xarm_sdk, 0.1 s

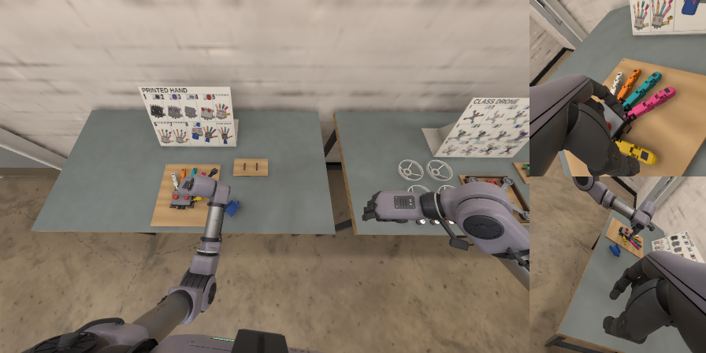R 351 -311 298, 0 0 -100, 9 100 0, 13, tips 15 27 124, 22 67 126, 5 44 74, -11 40 66, -27 38 59. L 443 337 85, 0 0 -100, -29 -96 0, 45, tips 15 -5 125, 24 -87 126, 5 -44 74, -11 -40 66, -27 -38 59. Base. Camera 219 7 843, 39 4 -92, 11 -99 0
right.set_servo_cartesian([350.7, -310.9, 298.4, -179.9, 0.1, 175.0])
right.set_gripper_position(113)
right.move_thumb(15.1, 27.3, 124.1)
right.move_index(22.2, 66.6, 125.5)
right.move_middle(5.0, 43.6, 74.2)
right.move_ring(-11.3, 40.0, 65.8)
right.move_little(-27.1, 37.9, 59.4)
left.set_servo_cartesian([442.9, 337.4, 84.8, 179.9, 0.1, -17.0])
left.set_gripper_position(398)
left.move_thumb(14.6, -5.3, 124.5)
left.move_index(24.1, -87.0, 125.6)
left.move_middle(5.0, -43.5, 74.1)
left.move_ring(-11.3, -40.0, 65.6)
left.move_little(-27.1, -37.8, 59.4)
base.move(0.0, 0.0, 0.0)

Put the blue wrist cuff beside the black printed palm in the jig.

right.set_servo_cartesian([349.5, -311.4, 297.9, -179.8, 0.0, 175.0])
right.set_gripper_position(114)
right.move_thumb(15.2, 27.2, 124.1)
right.move_index(22.0, 67.0, 125.5)
right.move_middle(5.0, 43.6, 74.3)
right.move_ring(-11.4, 40.2, 65.4)
right.move_little(-27.4, 37.9, 59.5)
left.set_servo_cartesian([441.3, 336.8, 84.0, 179.9, 0.1, -17.0])
left.move_thumb(14.7, -5.1, 124.5)
left.move_index(24.2, -87.2, 125.6)
left.move_middle(5.0, -43.4, 74.3)
left.move_ring(-11.5, -40.2, 65.4)
left.move_little(-27.1, -37.7, 58.9)
base.move(-39.7, -34.6, -4.1)
